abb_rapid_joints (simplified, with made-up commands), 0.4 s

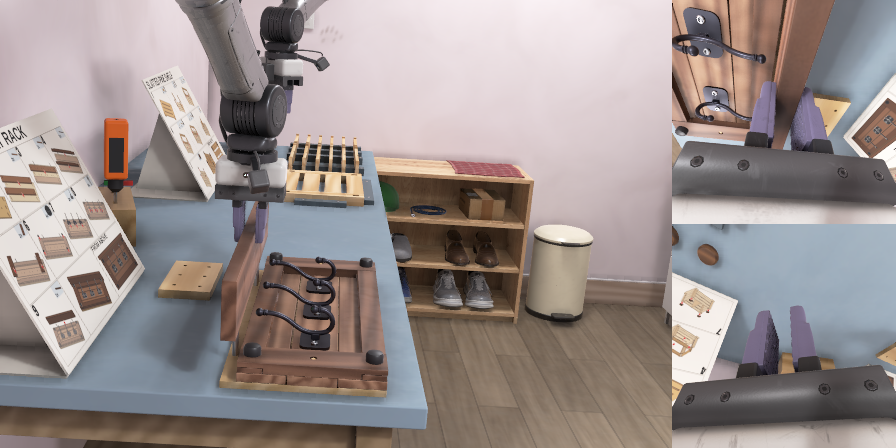R joints -46 61 -39 136 1 -65 28, 20 -290 229, 0 0 -100, -64 77 0, 15. L joints 21 69 -121 113 -11 -44 19, 11 385 136, 0 0 -100, 100 0 0, 18. Torso joints 763. Base. Camera -96 1559 462, -1 -97 -25, -100 0 6
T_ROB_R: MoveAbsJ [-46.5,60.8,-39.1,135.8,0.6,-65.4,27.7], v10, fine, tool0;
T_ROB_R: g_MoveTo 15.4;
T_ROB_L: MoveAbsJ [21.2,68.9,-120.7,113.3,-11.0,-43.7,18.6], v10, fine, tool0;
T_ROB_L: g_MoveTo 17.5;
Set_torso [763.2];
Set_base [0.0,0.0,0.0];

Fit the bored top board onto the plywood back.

T_ROB_L: MoveAbsJ [20.8,68.0,-120.5,112.1,-11.0,-43.4,19.0], v20, fine, tool0;
T_ROB_L: g_MoveTo 0.0;
Set_base [0.0,0.2,0.0];
